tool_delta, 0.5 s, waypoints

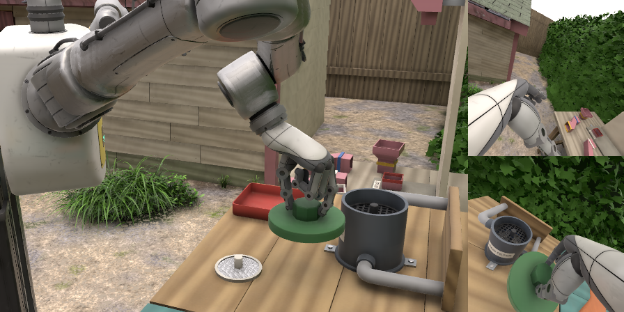R 121 388 810, 1 100 0, 88 -1 -47, 25, tips 14 22 134, 16 78 135, 7 48 68, -11 47 60. L -170 245 1625, 76 57 -32, -34 -8 -94, 104, tips 9 10 133, 25 -112 135, 7 -113 135, -11 -113 131. Base. Camera 535, 0 35 94, 100 1 0

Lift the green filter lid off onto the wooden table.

R499499600501499516485t499536488i506462486m500499501r500499500 L500499501 B500500500
